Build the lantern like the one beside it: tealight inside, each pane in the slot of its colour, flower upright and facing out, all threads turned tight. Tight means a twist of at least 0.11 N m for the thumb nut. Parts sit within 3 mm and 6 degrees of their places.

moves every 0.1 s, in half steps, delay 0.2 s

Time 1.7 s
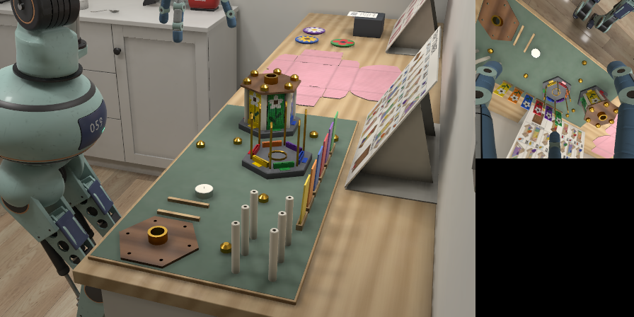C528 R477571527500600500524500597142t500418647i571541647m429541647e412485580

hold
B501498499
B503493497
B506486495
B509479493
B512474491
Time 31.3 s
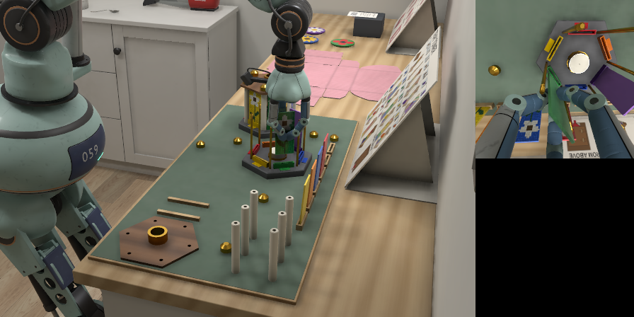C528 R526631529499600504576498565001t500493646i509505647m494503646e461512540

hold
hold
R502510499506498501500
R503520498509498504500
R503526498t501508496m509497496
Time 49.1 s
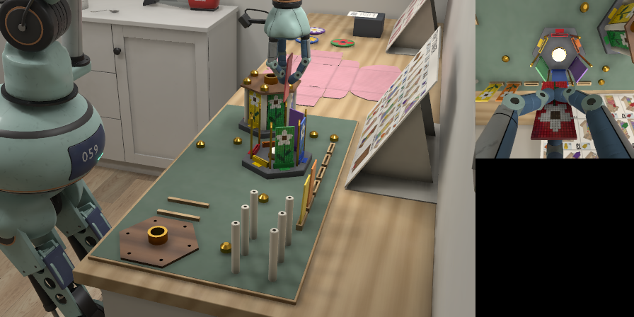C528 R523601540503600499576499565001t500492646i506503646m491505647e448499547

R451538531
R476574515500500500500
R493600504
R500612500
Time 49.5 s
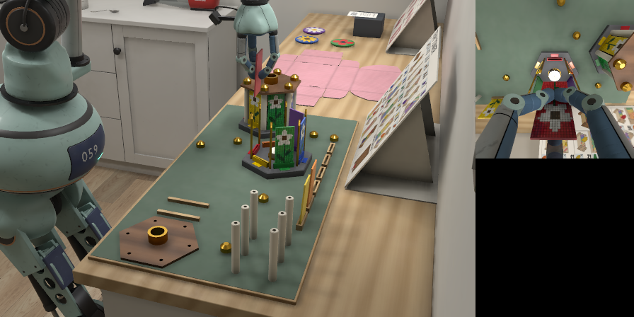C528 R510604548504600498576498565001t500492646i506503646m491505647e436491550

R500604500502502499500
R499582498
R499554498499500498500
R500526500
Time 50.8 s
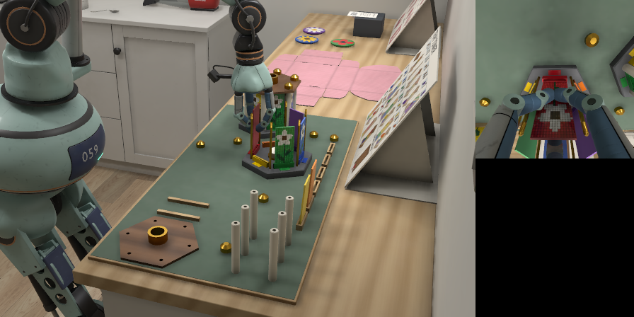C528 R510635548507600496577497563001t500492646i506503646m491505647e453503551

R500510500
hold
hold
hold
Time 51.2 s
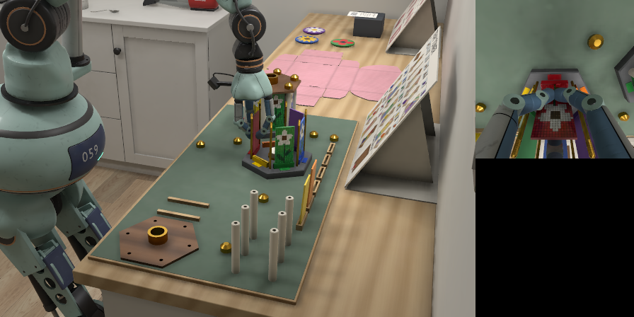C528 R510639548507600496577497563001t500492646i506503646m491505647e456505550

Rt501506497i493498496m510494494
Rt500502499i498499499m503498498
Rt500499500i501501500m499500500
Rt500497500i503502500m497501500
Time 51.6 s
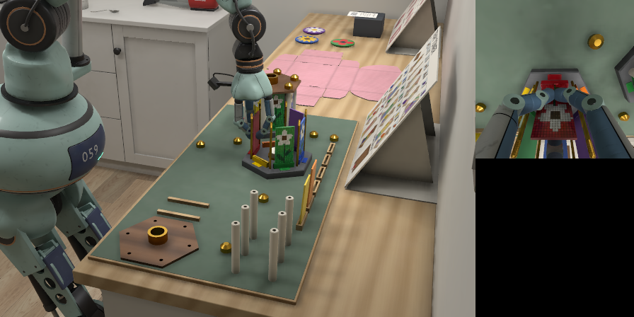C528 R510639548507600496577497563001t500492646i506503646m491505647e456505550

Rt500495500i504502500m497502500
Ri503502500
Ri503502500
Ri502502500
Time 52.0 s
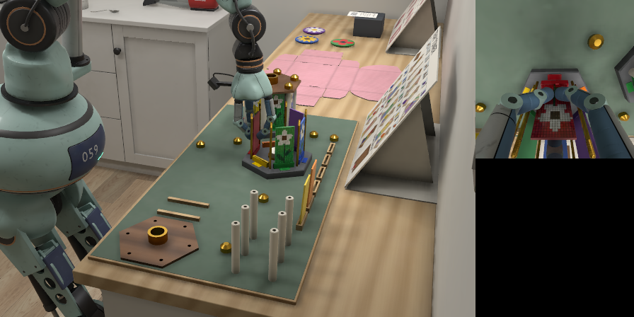C528 R510639548507600496577497563007t500489646i509504646m488507647e456505550

R500496500t500499500
R500478500i501501501
R500454500t500499501
R500426500
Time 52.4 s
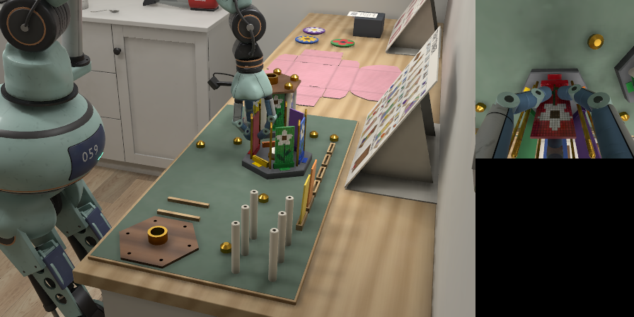C528 R510639548507600496577497563012t500486646i512506646m487508647e455505550

R500406500t500497500i502502500m498501499
R501400494501498502500t500498500
R505406482502498503500i502501500
R515438457
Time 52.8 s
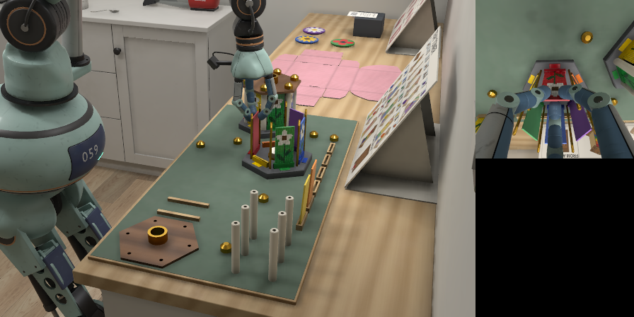C528 R510624548507600496577497563014t500485647i513507647m487508647e446497551

R524472430500500504500
R531498410500498504500
R534510400502498503500
R535516398
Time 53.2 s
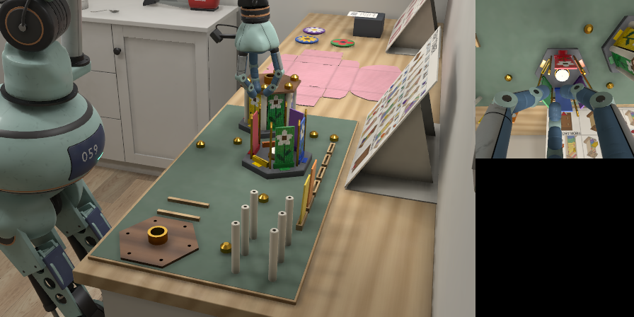C528 R512610539505600497577498564018t500483647i515508647m485509646e441494548

R533516394499500503500
R534514396499498503500
R535514398501498502500
R534516396
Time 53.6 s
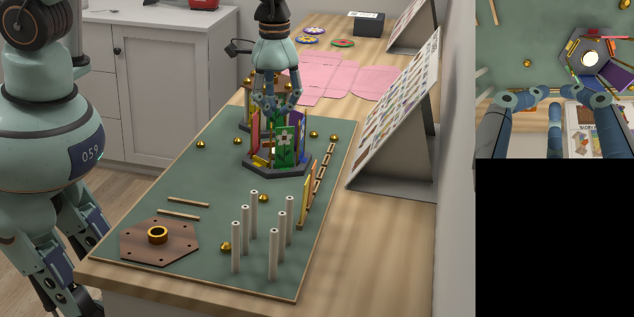C528 R520612517502600499576499565018t500483647i515508647m485509646e449501539

R534518396499500503500
R532524401
R529530411500500500500
R519534441
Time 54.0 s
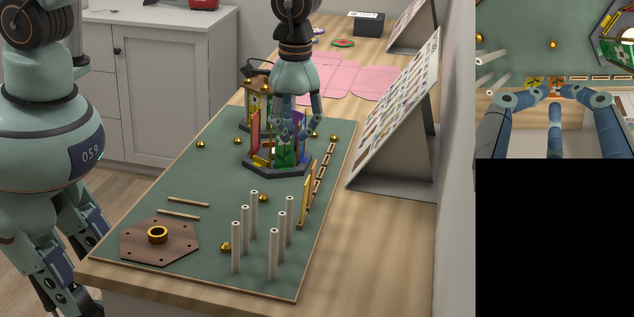C528 R527616495500600500576500566018t500483647i515508647m485509646e457512527

R510532470
R504520491
hold
hold
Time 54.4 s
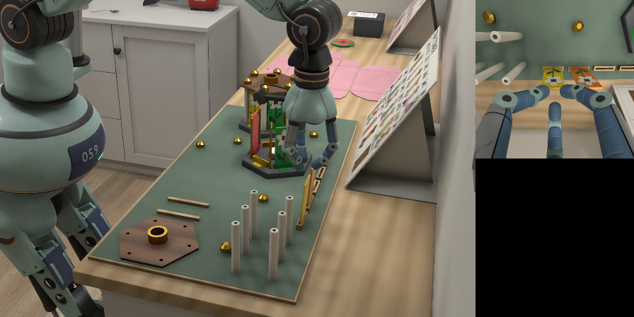C528 R531623481500600500575500566018t500483647i515508647m485509646e462522519

hold
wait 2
R501500502
hold
hold
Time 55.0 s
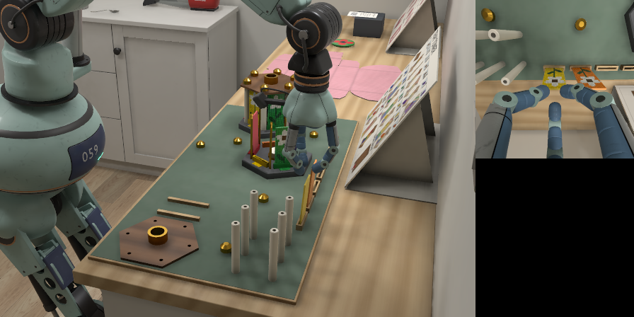C528 R531623480500600500576500566018t500483647i515508647m485509646e463523519

hold
R500520500
R499544498
R497568499
R497578499
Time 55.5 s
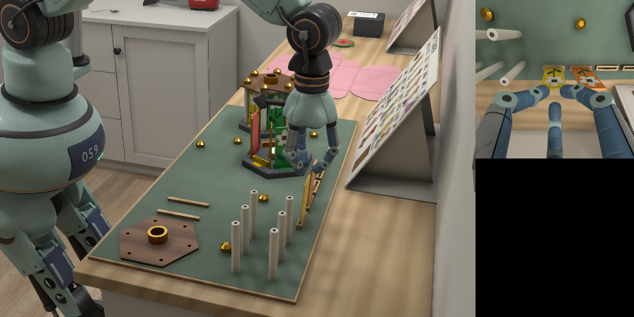C528 R531625481500600500576500566018t500483647i515508647m485509646e463523519

R496570500
R498548501
R498524501
hold
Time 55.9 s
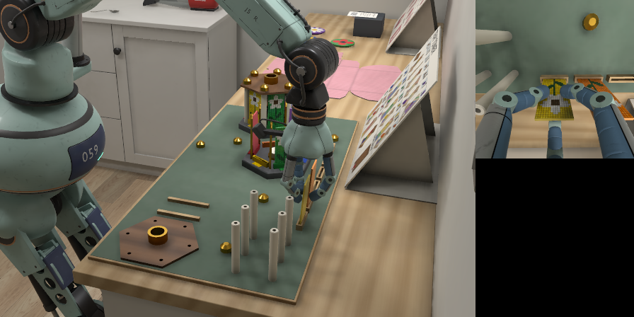C528 R531640480500600500575500566018t500483647i515508647m485509646e466530517

R500500500
Rt500505500i495497500m503498501
hold
Rt500505500i495497500m504497500
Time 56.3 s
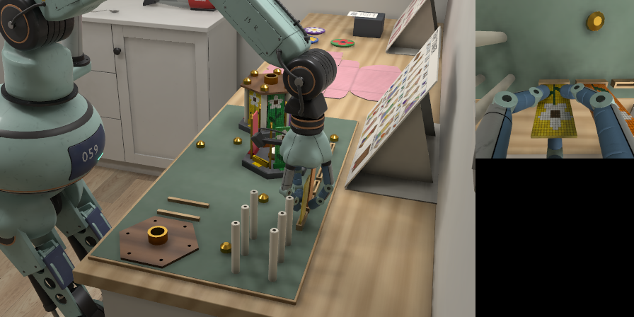C528 R530643481500600500576500566018t500483647i515508647m485509646e467532517

Rt500505500i495497500m505497500
Rt500505500i495497500m505497500
Rt500505500i494497500m503498500
Rt500502498i496498497m504497497
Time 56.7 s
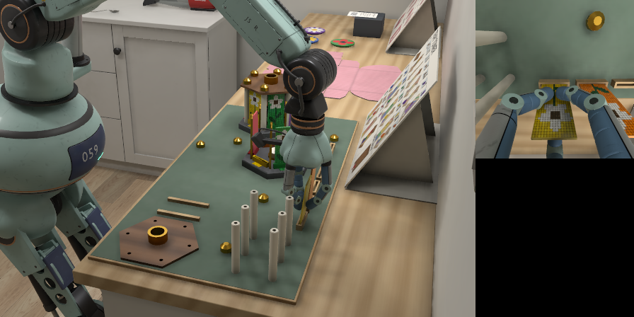C528 R530643481500600500576500566005t500490647i509505647m489506647e467532517

Rt500505496i493497494m509495494
Rt500508495i489495492m513493492
hold
hold
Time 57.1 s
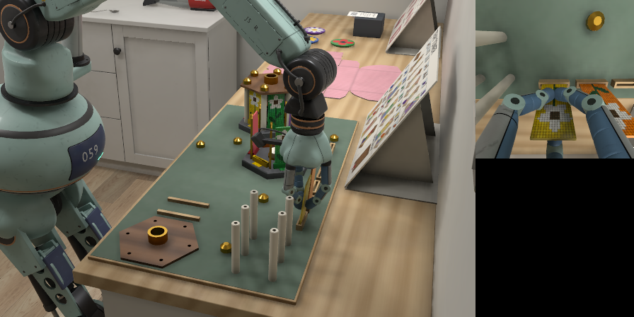C528 R530643481500600500576500566002t500492646i507503646m491505647e467532517

Rm511493493
hold
Ri490496495
hold
R500496500
R500478500
R500458500
R499444506500498500500
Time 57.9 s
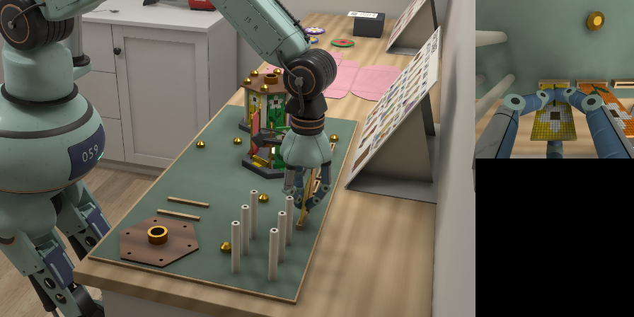C528 R530643481500600500576500566001t500492646i506503646m491505646e467532517

R498438515500496500500
R489432538500490500500
R478432563501480502500
R472432579500470500500
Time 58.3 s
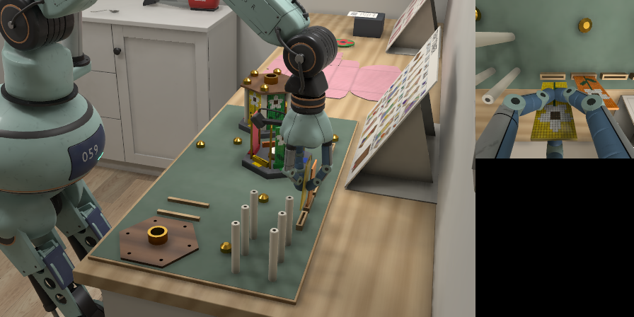C528 R530632482501600500575500567001t500492646i506503646m491505646e464525519

R471438582502466499500
R471440582502464499500
R470442583503462501500
R469440586503462501500
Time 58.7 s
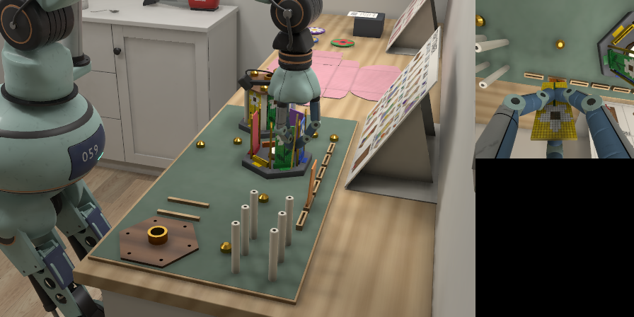C528 R525617498501600500560499580001t500492646i506503646m491505646e456510529

R471442585502462499500
R471442585502462499500i490497494m511492493
R470444583502464499500
R474462571502470499500
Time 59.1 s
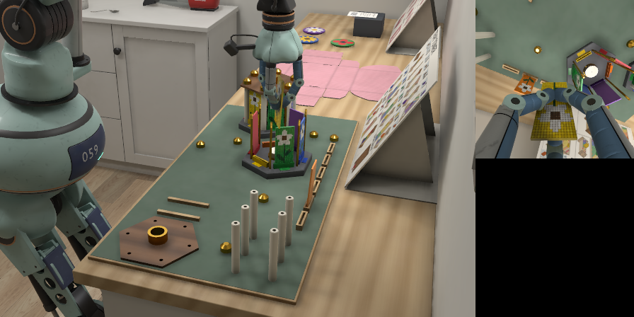C528 R519604516502600501535498594001t500492646i506503646m491505646e445498539

R479486556500474500500
R486528537500474500500
R495568518502472499500
R499592506502468499500
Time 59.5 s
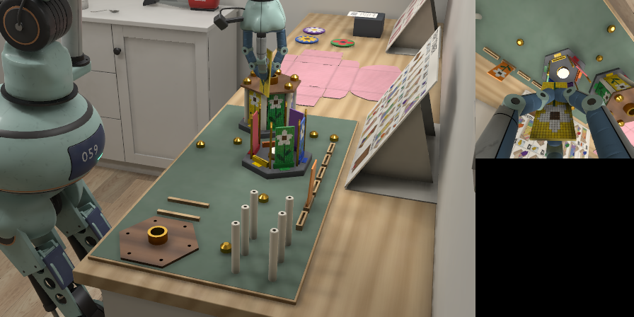C528 R513596532503600502512498599001t500492646i506503646m491505646e436492545

R500602500502468499500
R500602500502476499500
R500596500499486498500
R499574498499494498500i490498495m511492493
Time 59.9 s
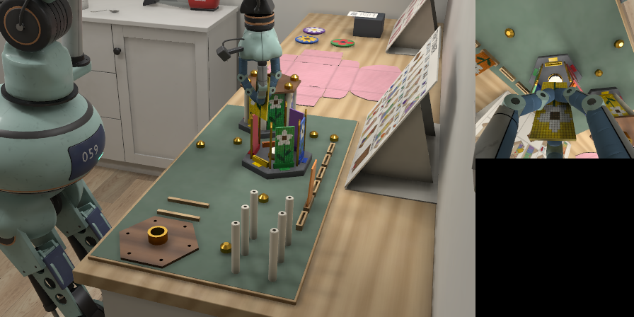C528 R512614534503600503489497599001t500492646i506503646m491505646e444496544

R499550498
R500524500i490495494m511494493
hold
R500500500
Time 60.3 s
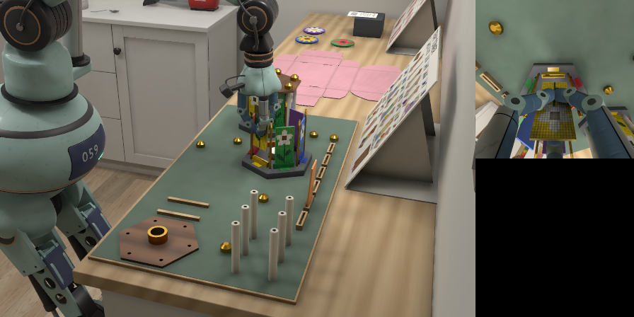C528 R512631534503600504482497598001t500492646i506503646m491505646e453503543

hold
hold
hold
R499510498499500498500
R498520497500502496500
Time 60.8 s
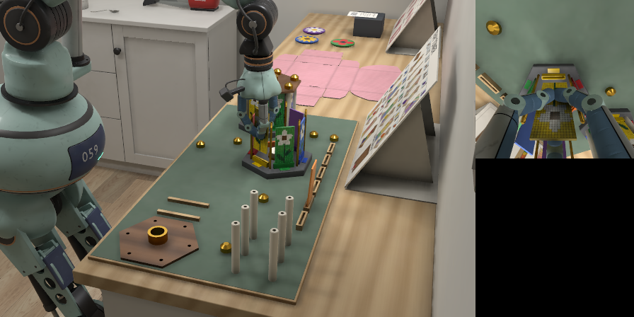C528 R512632534503600503482497598001t500492646i506503646m491505646e453504542

R499526498500502496500
R500524500
R500522500
R500520500
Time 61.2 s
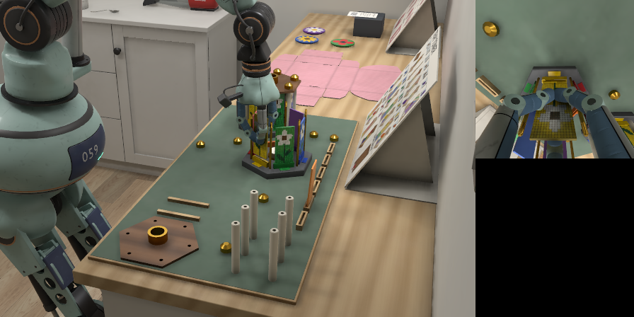C528 R512635534506600503483498599001t500492646i506503646m491505646e455505542

hold
hold
R500500500
hold
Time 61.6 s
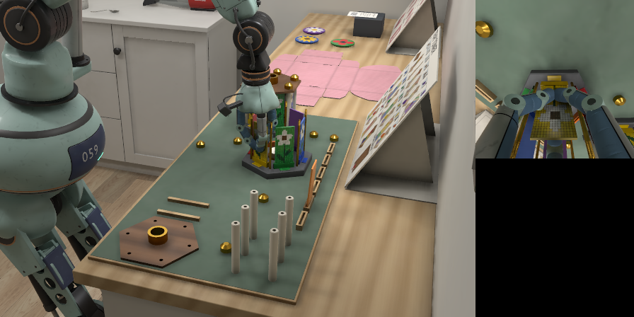C528 R512639534506600503483498599001t500492646i506503646m491505646e457507542

Rt500506497i492497495m508495495
Rt500502499i497499499m503498499
Rt500499500i501501500m499500500
Rt500497500i503502500m498501500
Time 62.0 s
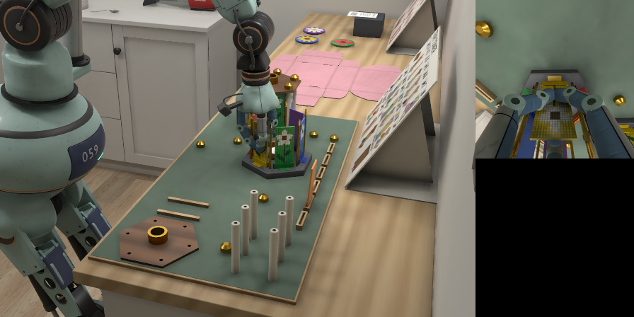C528 R512639534506600503483498599001t500492646i506503646m491506646e457507542

Rt500495500i504502500m497502500
Rt500496500
Ri503502500m498501500
Rt500498500m500500499
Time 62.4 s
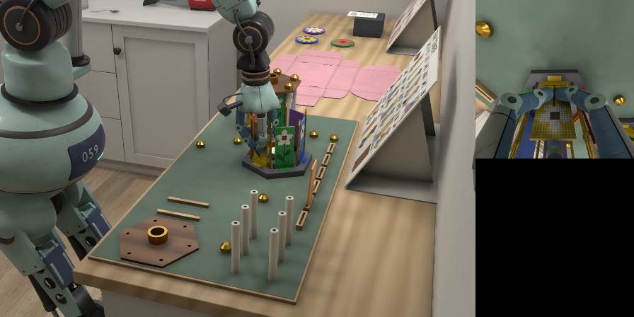C528 R512639534506600503483498599008t500488646i510505646m488507647e457507542

R500496500i502502500
R500478500m500499500
R500454500i501501501m500500501
R500426500
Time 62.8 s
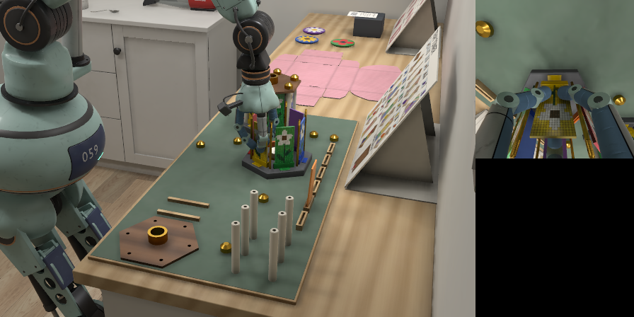C528 R512638534506600503483498599012t500486646i512507646m487507646e457507542

R502406499t500497500i502501500m498501500
R504400495i502501500
R509408487500504500500
R522442467501518502500
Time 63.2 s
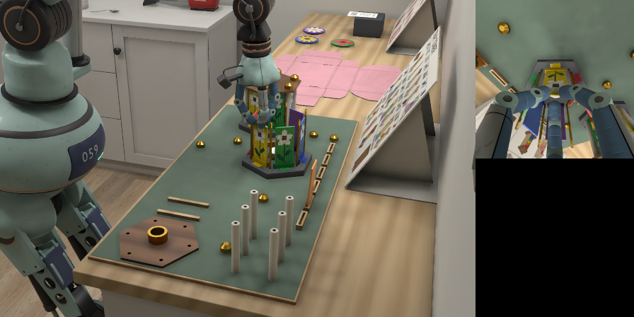C528 R512621533506600503483498599015t500484646i513508646m486508647e448500543

R537474443502534503500
R551502423500556504500
R559516413500572504500
R559524410500578504500
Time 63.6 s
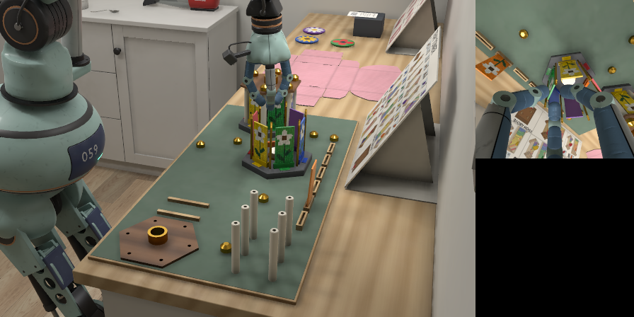C528 R518611525505600503501497600018t500483646i515508647m485508647e444497542

R558526412500578504500
R554530416499572506500
R548536427499564506500
R535538450499542503500
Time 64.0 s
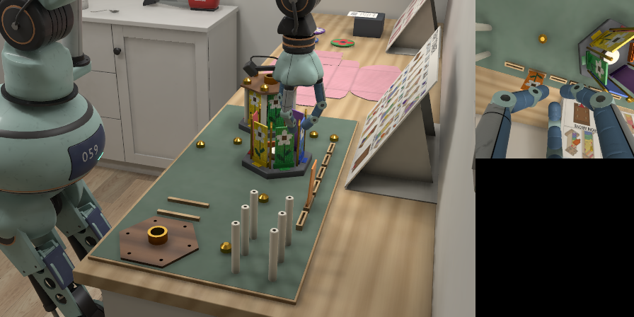C528 R530616505502600501556498583018t500483646i515508647m485508647e456509533

R517534475497518499500
R505522490
R502508499499500498500
hold
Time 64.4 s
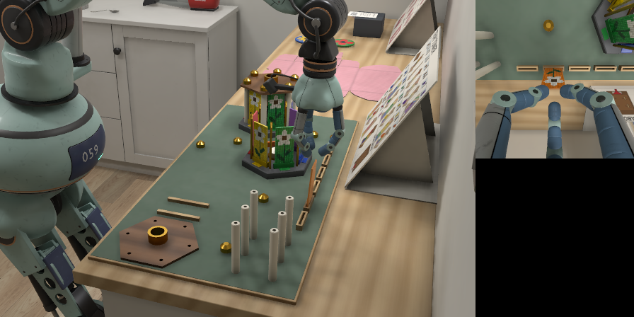C528 R536623496500600500575501566018t500483646i515508647m485508647e465521527

hold
R499520498
R499544498
R497566499
R496578500
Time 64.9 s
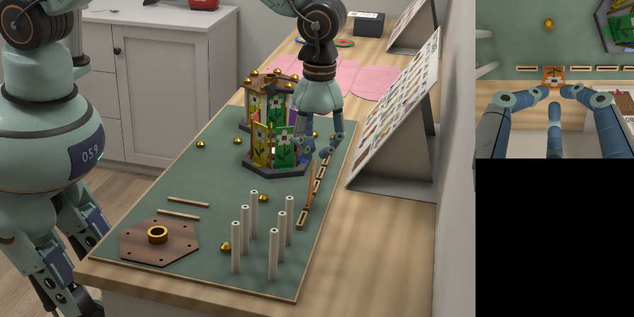C528 R536625496500600500575500566018t500483646i515508647m485508647e465522526

R496570500
R498546501500500500500
R498524501
hold
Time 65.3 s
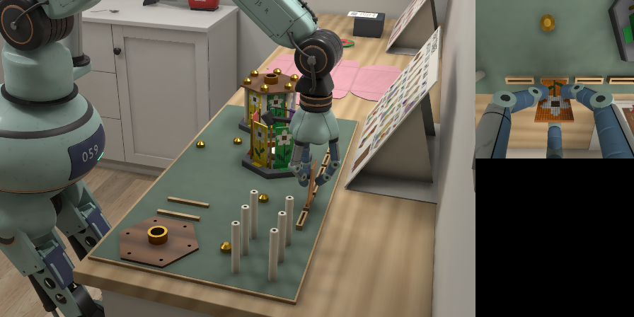C528 R536640496500600500575500566018t500483646i515508647m485508647e469529524

hold
Rt500504500i495498500m504498500
hold
Rt500504501i495497500m504498500
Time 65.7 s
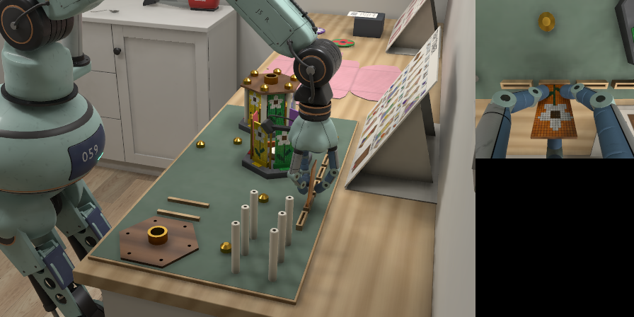C528 R535643496500600500575500566018t500483646i515508647m485508647e470530524

Rt500504501i495497500m505498500
Rt500505500i495497500m505498500
Rt500506500i497498500m503499500
Rt500506499i500500499m500500499
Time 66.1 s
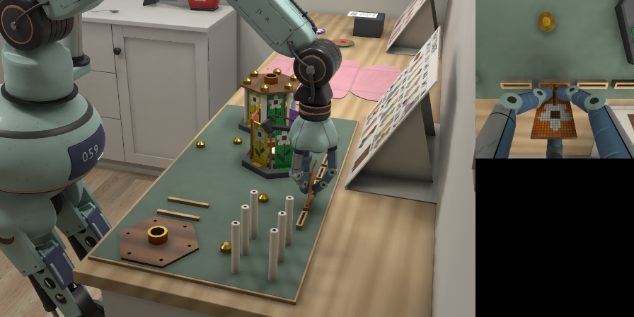C528 R536643496500600500575500566007t500488647i509505647m490506647e470530524

Rt500503499i497499498m503498498
Rt500504497i493496496m508495496
Rt500506496i489494494m512493494
Rt500508495i487493493m514492492
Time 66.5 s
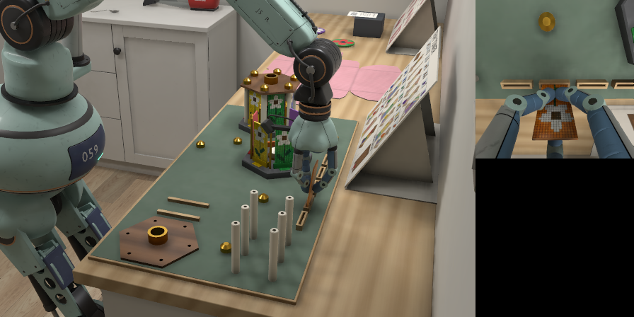C528 R535643496500600500575500566003t500492647i508504647m490506647e470530524

Ri488494494m513492493
Ri489495494
hold
hold
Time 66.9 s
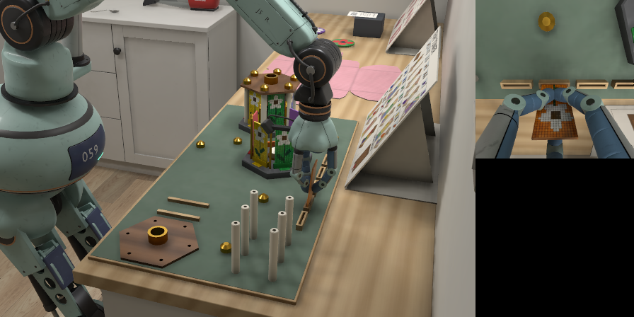C528 R536643496500600500575500566001t500492646i506502646m491505647e470530524

R500480500
R501456502
R502428506500502500500
R499412517500508500500
R494410539500518500500
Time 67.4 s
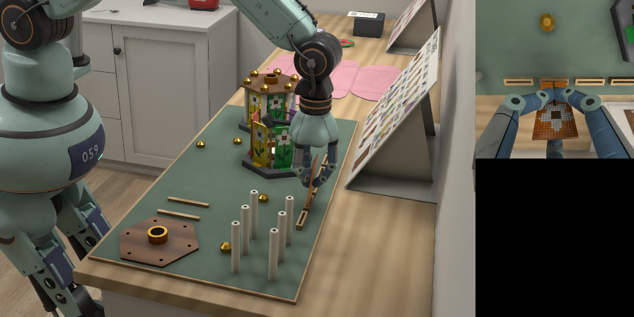C528 R536638496500600500575500566001t500492646i506502646m491505647e469528525

R486422561500528500500
R481436578498536501500
R477448588498538501500
R476454593500538500500
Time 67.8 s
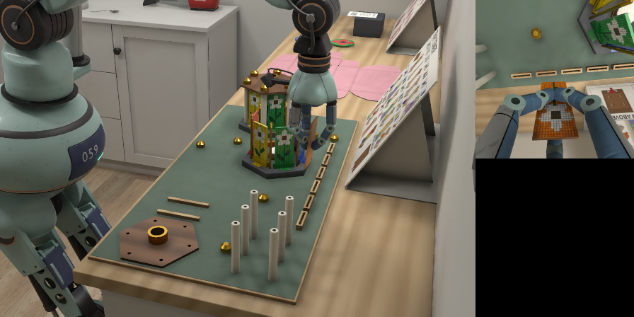C528 R534620504501600499583500556001t500492646i506502646m491505647e462516531

R476458593500540500500
R476460593500540500500m512492492
R476462593500538500500
R474466597500540500500
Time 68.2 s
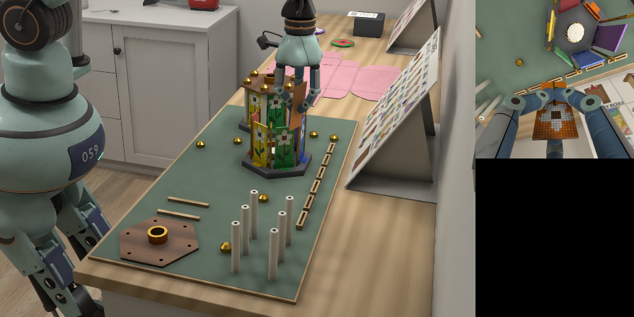C528 R529610523501600498596500529001t500492646i506502646m491505647e454505541

R474476597500540500500
R477500590499538498500
R482530576499536498500
R488566555500536500500
